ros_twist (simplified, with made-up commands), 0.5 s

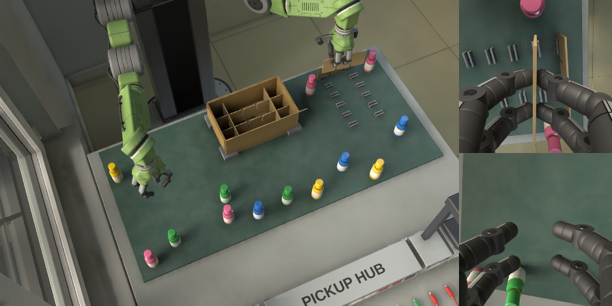R 586 -291 155, 0 0 -100, -26 96 0, 31, tips 19 -23 146, 18 23 147, -18 23 146, -18 -24 147. L 407 438 167, 1 0 -100, -98 17 -1, 0, tips 18 5 146, 18 -7 145, -18 -7 146, -18 6 145. Base. Camera 1333 -285 1647, -45 15 -88, 39 92 -4

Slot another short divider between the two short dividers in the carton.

right_twist: {linear: {x: 0.000, y: -0.001, z: 0.000}, angular: {x: 0.00, y: 0.00, z: 0.00}}
right_gripper: {position: 0.031}
right_thumb: {thumb_x: 0.000, thumb_y: 0.000, thumb_z: 0.000}
right_index: {index_x: 0.000, index_y: 0.000, index_z: 0.000}
right_middle: {middle_x: 0.000, middle_y: 0.000, middle_z: 0.000}
right_ring: {ring_x: 0.000, ring_y: 0.000, ring_z: 0.000}
left_twist: {linear: {x: 0.030, y: -0.196, z: 0.102}, angular: {x: 0.01, y: 0.01, z: -0.66}}
left_gripper: {position: 0.000}
left_thumb: {thumb_x: 0.000, thumb_y: 0.000, thumb_z: 0.000}
left_index: {index_x: 0.000, index_y: 0.000, index_z: 0.000}
left_middle: {middle_x: 0.000, middle_y: 0.000, middle_z: 0.000}
left_ring: {ring_x: 0.000, ring_y: 0.000, ring_z: 0.000}
cmd_vel: {linear: {x: 0.000, y: 0.000}, angular: {z: 0.000}}
